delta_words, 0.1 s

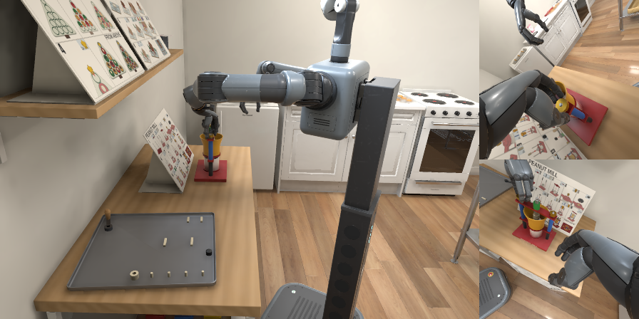R 78 465 1707, 21 94 -27, -98 21 -4, 40, tips 17 18 124, 26 75 125, 6 75 124, -15 75 121. L -115 512 1461, -1 100 0, -46 -1 -89, 33, tips 17 -21 124, 26 -72 125, 6 -69 125, -13 -41 61. Base. Camera 739, 1 40 92, 100 -3 0

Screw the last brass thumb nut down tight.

R down 1 away 1 close 1t500500500i500500500m500500500r500500500 L away 1 ccw 18 close 3t500497500i500502501m500499500r500501504 B500500500
